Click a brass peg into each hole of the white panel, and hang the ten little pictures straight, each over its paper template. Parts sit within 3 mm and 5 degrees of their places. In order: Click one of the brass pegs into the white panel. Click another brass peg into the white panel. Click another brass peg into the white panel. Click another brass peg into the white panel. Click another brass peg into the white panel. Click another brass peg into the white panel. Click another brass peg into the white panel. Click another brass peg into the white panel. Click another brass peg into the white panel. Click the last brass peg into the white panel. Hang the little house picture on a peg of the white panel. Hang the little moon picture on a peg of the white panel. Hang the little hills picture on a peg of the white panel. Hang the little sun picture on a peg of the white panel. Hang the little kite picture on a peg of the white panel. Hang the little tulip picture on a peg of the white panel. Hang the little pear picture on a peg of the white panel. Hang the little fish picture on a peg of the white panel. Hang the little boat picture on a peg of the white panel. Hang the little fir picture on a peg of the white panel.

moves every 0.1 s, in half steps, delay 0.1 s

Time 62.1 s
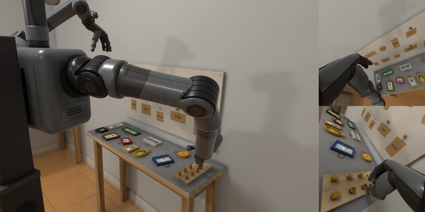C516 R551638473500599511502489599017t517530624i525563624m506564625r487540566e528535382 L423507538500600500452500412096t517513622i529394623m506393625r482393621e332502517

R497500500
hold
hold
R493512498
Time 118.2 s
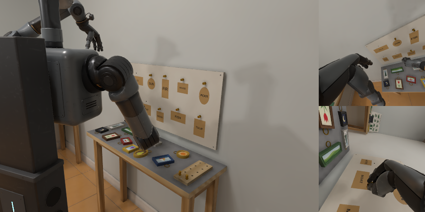C516 R474600580556539573430475567000t516540623i524557625m506555624r486543556e488591445 L409507554500600500467500406096t517513622i529394623m506393625r482393621e323502519

R482492543511496467500e482488540
R484494539511498467500t506536480i498476489m500482490e494484539
R487494537511498467500t505531484i498480491m500485491e509476540
R490494534512498469500t505529486i498481492m500486492
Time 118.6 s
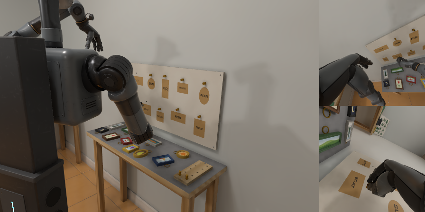C516 R470597590561518577423488563000t516540623i524557625m506556624r486543556e483589454 L409507554500600500467500406096t517513622i529394623m506393625r482393621e323502519

R497494530510498476500t505531484i498479491m500484491
R501498522505498484500t505529486i498481492m500485492
R501498512503500490500i498480491
hold
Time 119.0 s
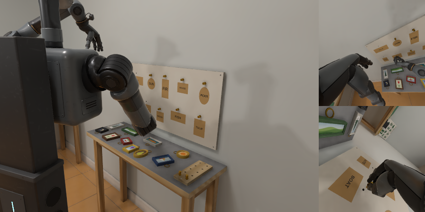C516 R469596597562501579421498562000t516539623i524557626m506556624r486543556e486583462 L409507554500600500467500406096t517513622i529394623m506393625r482393621e323502519

hold
hold
R513500511497500502500
R524500522495500504500
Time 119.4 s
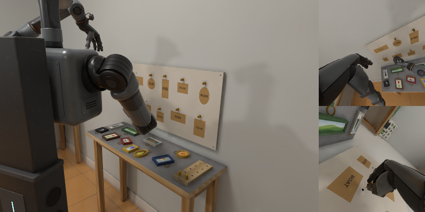C516 R469596597562500578422499562001t516539623i524557626m506556624r486543556e486582463 L409507554500600500467500406096t517513622i529394623m506393625r482393621e323502519

R526498526
R524498522
R514498512
R516498508t505533482i498479490m500484491
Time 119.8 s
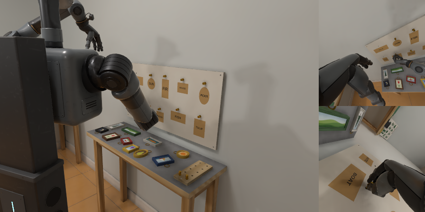C516 R472596602561502579421499562000t516539623i524557625m506555624r486543556e488579467 L409507554501600500467500406096t517513622i529394623m506393625r482393621e323502519

Rt506537479i498477489m500482489
R516502508t507540476i498474487m500480488
L505502504
hold
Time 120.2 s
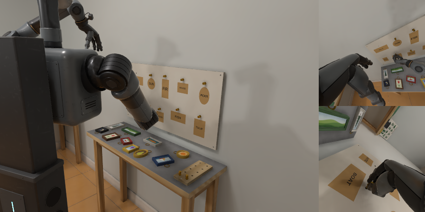C516 R472596602561503579421499561000t516540622i524557625m506555624r486543556e488579467 L409507553501600500467500406096t517513622i529394623m506393625r482393621e322502519

R513500508
R506500501
R499500496
R498502494
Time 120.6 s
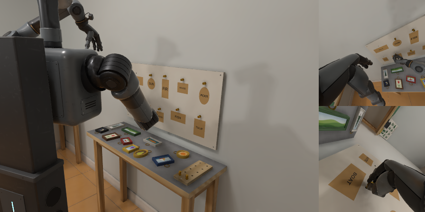C516 R473596601562503579421499562000t516540622i524557625m506555624r486543556e488579466 L409507553501600500467500406096t517513622i529394623m506393625r482393621e323502519

R498502494t507537478i498476488m500481489
R502500503t505531484i498479491m500484492r500500499 L496498498
R510498510t505529486i498481492m500486492
R513498511t505531484i498480491m500484491
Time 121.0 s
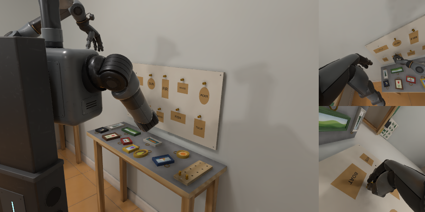C516 R473597601562503578422499562000t516540622i524557625m506556624r486543556e488579466 L410507554500600500466500406096t517513622i529394623m506393625r482393621e323502519

R511500509t505534482i498477489m500482490r500500501
Rt506537478i498474487m500480488 L505502504
Rt506538477i498473487
R508500504m500479487
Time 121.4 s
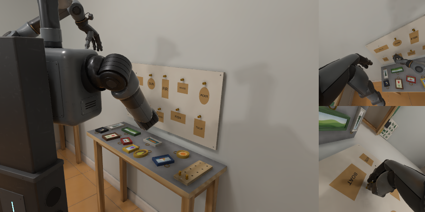C516 R473597601562502579421499562000t516540622i524557626m506556624r486543556e488579467 L409507553501600500467500406096t517513622i529394623m506393625r482393621e323502519

R504500499
R500500493 L504502502
R496500495
R494500499t506536479i498474487m500480488
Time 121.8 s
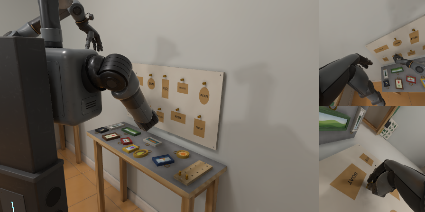C516 R473597601562503578422499562000t516541622i524557626m506556624r486543557e488580465 L409507554501600500467500406096t517513622i529394623m506393625r482393621e323502519

R500500507t505530485i498478490m500484491r500500499 L497498500
R507500512t504527487i498479491m500485492
R510498510
Ri498480491
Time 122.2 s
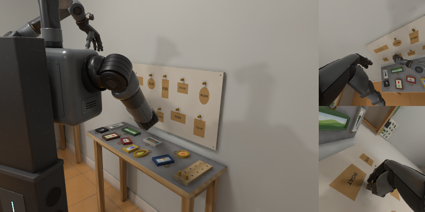C516 R473597602562502578422499562000t516540622i524557626m506556624r486543556e488578467 L409507554501600500467500406096t517513622i529394623m506393625r482393621e323502519

Rt505532483i498478489m500483490
Rt506536480i498475488m500481489r500500501
R505502504t507539477i498474487m500479487
R512502506
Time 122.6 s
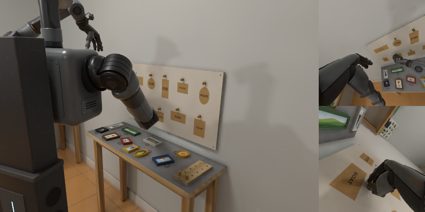C516 R473597602562502579421499562000t516540622i524557625m506556624r486543556e488578467 L409507554501600500467500406096t517513622i529394623m506393625r482393621e323502519

R521502512
R533504518m500480488
R539506523
R544504523 L505502504
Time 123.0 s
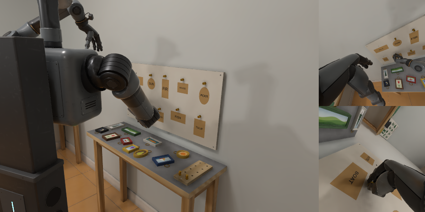C516 R474597603561502579421499561000t516540622i524557625m506555624r486543557e490576469 L409507554501600500467500406096t517513622i529394623m506393625r482393621e323502519

hold
R530506518 L512506513
R532506516498504501500
L509504509
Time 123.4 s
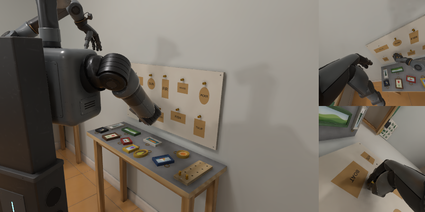C516 R476597604561502580420499561000t516540622i524557625m506555624r486543557e491574470 L408507553501600500467500406096t517513622i529394623m506393625r482393621e323502519

hold
R531506515t505531484i498480491m500485492
R518504507498502501500t501511496i499493498m500494498
R506500501500500500500t500499500i500501500m500499500
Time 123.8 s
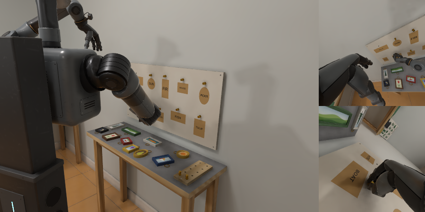C516 R476597604561502579421499561000t516540622i524557625m506556624r486543557e491575470 L408507553501600500467500406096t517513622i529394623m506393625r482393621e323502519

R503500500500500500500t500498500m500500499
R504500502t500498500i500501499m500501499 L501500502
R503500500t500498500i500501500m500502500
Rt500494500i501505499m500505500r500499501
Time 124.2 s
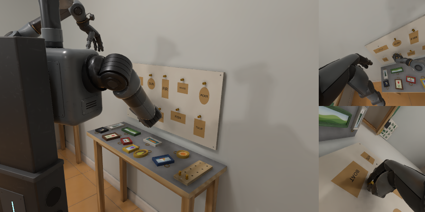C516 R476596603561502579421499561004t517538622i525560626m506558624r486543557e491576468 L410507554500600500466500406096t517513622i529394623m506393625r482393621e323502519

R500502500t500489501i501511499m500512501r500499505 L500500500
R496502498t500487501i501513498m500516500r500497507
R482502486t500490501i501509499m500513500r500498507 L498500501
R472500471t500502500i500497500m500497500r500499506
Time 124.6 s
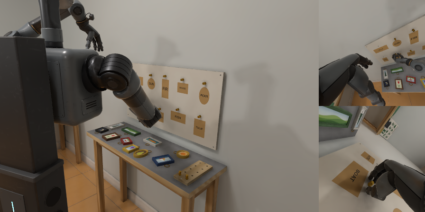C516 R476597603561503579421499561025t517528623i526570624m506569624r487541561e491576468 L410507554500600500466500406096t517513622i529394623m506393625r482393621e323502519

R472504451497498510500i499492501
R480502435494500519500t501507499i500500501m500499500r500500501
R497504425492502526500t502520494i500494498m500495497r500500498e483554419 L503500498
R515506419490502530500t500500501i500496499m500495500r500501500e510536419 L503500498
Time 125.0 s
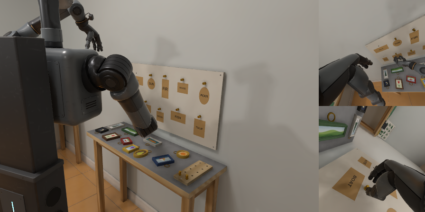C516 R470597594560509580421495560022t517530623i525568625m506568624r487540567e486586457 L409507554501600499467500406096t517513622i529394623m506393625r482393621e322502519

R525508415489502533500i500496500m500497501r500500501e535520420
R530512409489504533500t499491503i500499501m500498502e549508417
R535514405488506531500t501508497i500497499m500496498r500500499 L503500500
R539514405488506528500t500499500i500499500m500498500r500500499
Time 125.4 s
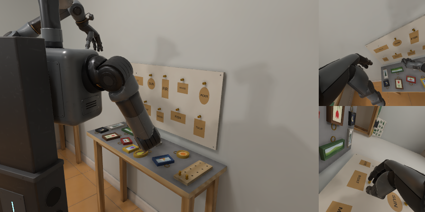C516 R474600575556530577424481563017t517531624i525564624m506565625r487540567e492591439 L409507554501600499467500406096t517513622i529394623m506393625r482393621e323502519

R542516405490506527500r500500501
R543516409490506527500r500500501
R546516410489506525500 L499498498
R547518409488508524500
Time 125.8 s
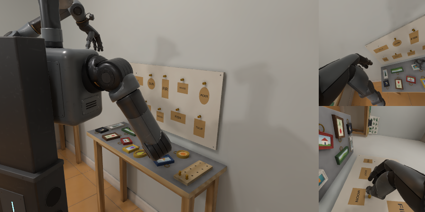C516 R483603554551548572432471567016t517531624i525563624m506563625r487540567e501589419 L410507554501600500467500406096t517513622i529394623m506393625r482393621e323502519

R547518409489508523500
R548518410489508523500
R550520412489508523500
R550520412491510521500
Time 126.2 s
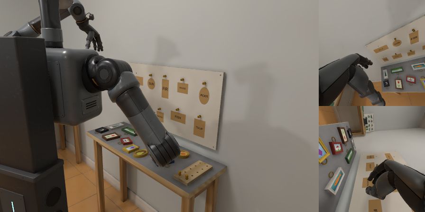C516 R493608534544562565442465573016t517530624i525564624m506563625r487540567e506582399 L409507554501600500467500406096t517513622i529394623m506393625r482393621e323502519

R550520412490510520500
R551522413487510519500
R552522415488510521500
R552522415488510521500
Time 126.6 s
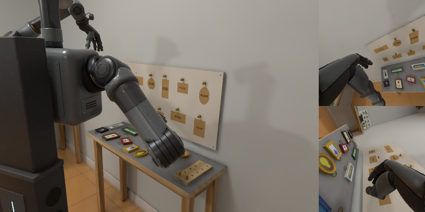C516 R504613514537574556453463580016t517530624i525564624m506563625r487540567e507571381 L409507554501600500467500406096t517513622i529394623m506393625r482393621e323502519

R551524413485512521500
R552524415485512521500
R553526417485512521500
R553528417485514521500
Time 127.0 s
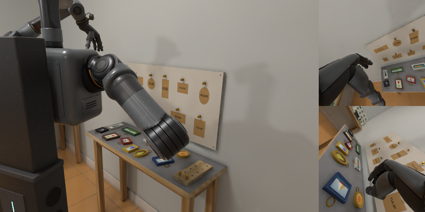C516 R515618494528584546466464587016t517530624i525564624m506563625r487540567e507557369 L409507554501600500467500406096t517513622i529394623m506393625r482393621e323502519

R552530418484516522500
R553532420482516523500
R552532425479516523500
R547534431478516521500
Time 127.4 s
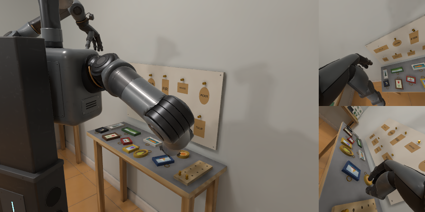C516 R526625475517593533481471594016t517530624i525563624m506563625r487540567e509543363 L409507554501600500467500406096t517513622i529394623m506393625r482393621e323502519

R540536443478518521500
R535536452480516520500
R526536464483512515500
R515534477489508508500
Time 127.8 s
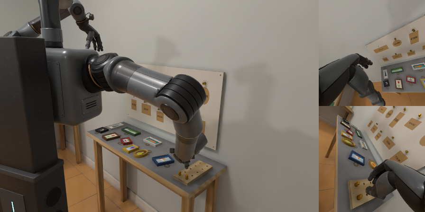C516 R534633462504599516497484599016t517530624i525563624m506563625r487540567e515532367 L409507554501600500467500406096t517513622i529394623m506393625r482393621e323502519

R507520490495504504500
R503506498498502501500
R500500500
hold
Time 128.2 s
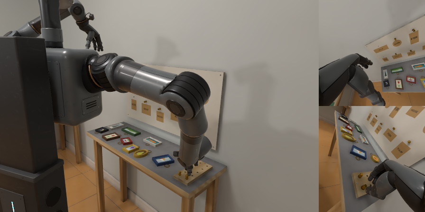C516 R536638458500599511502489599016t517530624i525563624m506563625r487540567e518532369 L410507554500600500467500406096t517513622i529394623m506393625r482393621e323502519

hold
hold
R493510498
R488522497
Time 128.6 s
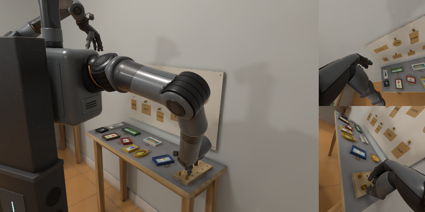C516 R536638458500599511502489599016t517530624i525563624m506563625r487540567e518532369 L409507554500600500467500406096t517513622i529394623m506393625r482393621e323502519

R490528497
R496526498
R500516500
hold
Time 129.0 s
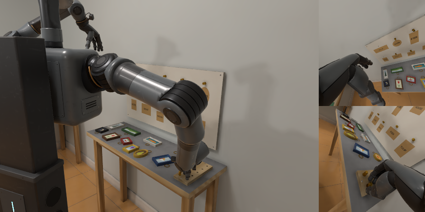C516 R534644458500599511502489599016t517530624i525563624m506563625r487540567e516537369 L409507554500600500467500406096t517513622i529394623m506393625r482393621e323502519

hold
Rt500504500i500498500m500497500
Rt500506500i500496500m500495500
Rt500506500m500495500
Rt500505500i500496500m500495500
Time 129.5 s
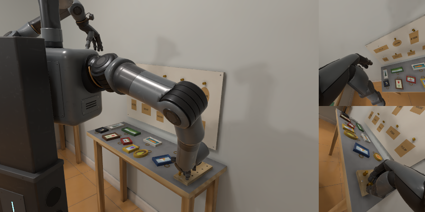C516 R535644458500599511502489599009t517534624i525561624m506560625r487540567e516537369 L409507554500600500467500406096t517513622i529394623m506393625r482393621e323502519

Ri500496500m500495500
Rt500501499i500499500m500499499
Rt502518493i499493497m500493496r500500498
Rt505534484i499485494m500486492r500500497
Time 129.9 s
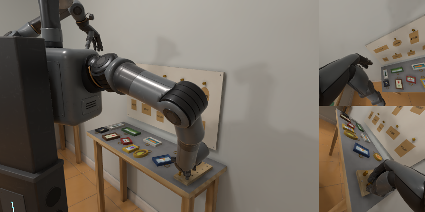C516 R535644458500599511502489599006t517535624i525559625m506557625r487540567e516537369 L409507554500600500467500406096t517513622i529394623m506393625r482393621e323502519

Rt507542475i498479490m500480488r500500497
Rt506537479i498480491m500481489r500500497
Rt504530484i499482492m500484491r500500497
Rt503526487i499483493m500485492r500500497
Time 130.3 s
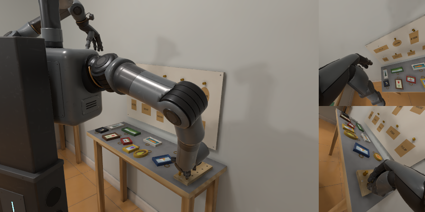C516 R535644458500599511502489599000t517541622i525559624m506556624r487540563e516537369 L409507554500600500467500406096t517513622i529394623m506393625r482393621e323502519

Rr500500497
R500496500r500500497
R500482500
R498468501r500501498
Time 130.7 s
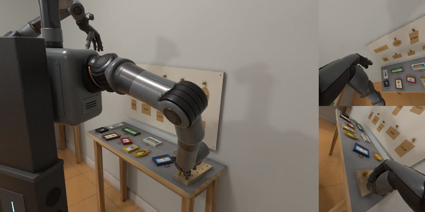C516 R535643458500599511502489599001t517540623i525559624m506556624r487541559e516537369 L410507554500600500467500406096t517513622i529394623m506393625r482393621e323502519

R495458506502498496500
R489456515505496494500
R475456533513494488500r500501499
R462454553520492483500
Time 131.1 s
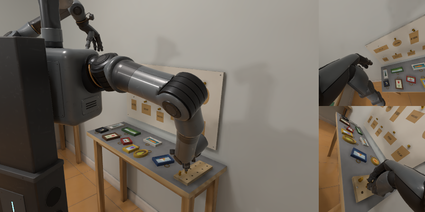C516 R533634461503599514499486599001t517540623i525559624m506556624r487541558e515532367 L409507554500600500467500406096t517513622i529394623m506393625r482393621e323502519

R455452567523490481500
R451452573522490479500
R451454575520492480500
R451454578519492481500
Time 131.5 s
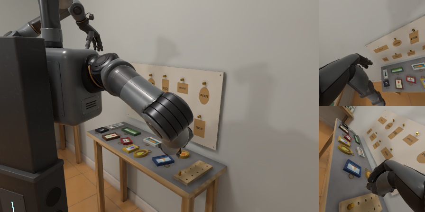C516 R524623476517594530489471595001t517540623i525559624m506556624r487542557e507543362 L409507554500600500467500406096t517513622i529394623m506393625r482393621e323502519

R452454580517492483500e493558520
R451454578515494484500e500556530
R451456578514494485500
R452456580514494485500
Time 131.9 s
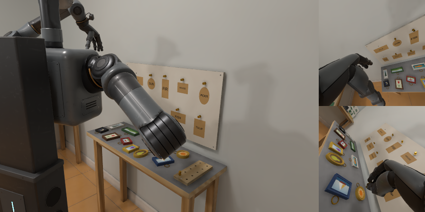C516 R513613494527586542480462590001t517540623i525559624m506556624r487542557e505556366 L409507554500600500467500406096t517513622i529394623m506393625r482393621e323502519

R452456580514494485500
R452456580514496485500
R452456580511496485500r500501499
R452456580511494485500
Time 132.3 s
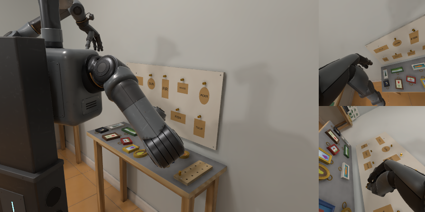C516 R503603512535578552472456585001t517540623i525559624m506556624r486542557e506569377 L409507554500600500467500406096t517513622i529394623m506393625r482393621e323502519

R452456580512494486500t504530484i498481491m500484491
R452456580512496486500t503526487i499483492m500486492
R452456580511496485500t504530484i498481491m500484491
R453456581511496485500t505534481i498479490m500482490
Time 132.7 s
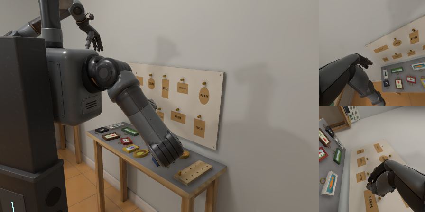C516 R493593530542569559464453581001t517540623i525558624m506556624r486543556e508580396 L410507554500600500467500406096t517513622i529394623m506393625r482393621e323502519

R453456581512496486500t505538478i498477489m500480489
R453458581512496486500
R453458581509496486500m500480488e489510597
R453456581511496485500e487502598
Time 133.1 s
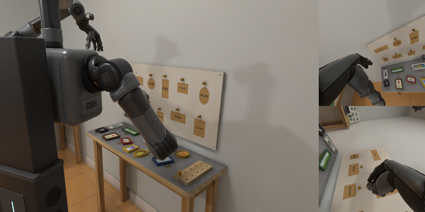C516 R482583549548558566457451576000t516541622i525558624m506556624r486543556e505587417 L409507554500600500467500406096t517513622i529394623m506393625r482393621e323502519

R453458581511496485500
R455458580511498485500
R456456582511498485500
R454458583511496482500
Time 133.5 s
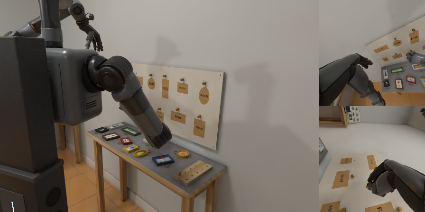C516 R474574565553548570450451571000t516541622i525558624m506556624r486543556e501587439 L409507554500600500467500406096t517513622i529394623m506393625r482393621e323502519

R454458583511496482500
R457460583511498482500
R458460582513498481500
R457460583515498479500
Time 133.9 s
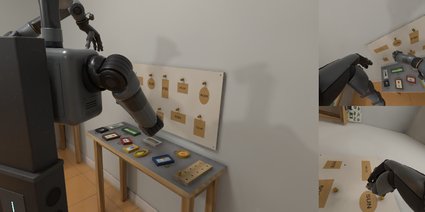C516 R464565584558534574442453567000t516541622i525558624m506556624r486543556e493582458 L409507554500600500467500406096t517513622i529394623m506393625r482393621e323502519

R460460584514498478500e465454575
R461462585514498475500e478436578
R467464584516500474500e481424576 L500500500
R474468576516500474500e474426566
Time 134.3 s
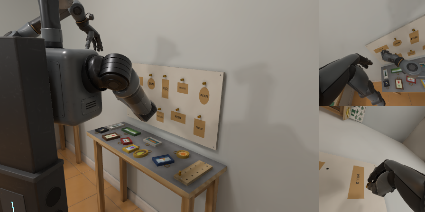C516 R453554605562513577433458561000t516541622i525558624m506556624r486543556e486572475 L409507554500600500467500406096t517513622i529394623m506393625r482393621e323502519

R486476562514500478500t507537479
R494484546509498486500
R502494523
hold
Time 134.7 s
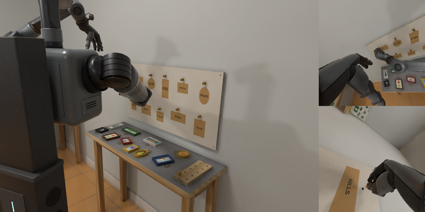C516 R450549617563497578427463557000t517541623i525558624m506556624r486543556e480558487 L409507554500600500467500406096t517513622i529394623m506393625r482393621e323502519

R504502499500500500500
R502500499
hold
R501500502
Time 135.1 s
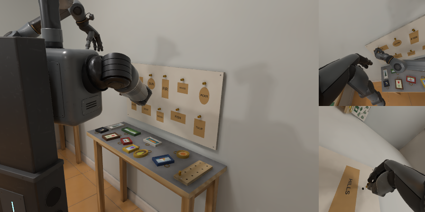C516 R450549617563496578427463557000t517541623i525558624m506556624r486543556e480557487 L409507554500600500467500406096t517513622i529394623m506393625r482393621e323502519

R513502511500498497500
R521504519500494497500
R525504521
R520502517
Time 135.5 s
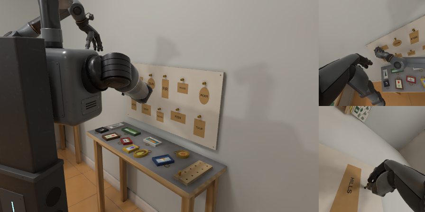C516 R453550620561496579425464555000t517541623i525558624m506556624r486543556e480555488 L409507554501600500467500406096t517513622i529394623m506393625r482393621e323502519

R510498510
hold
hold
hold
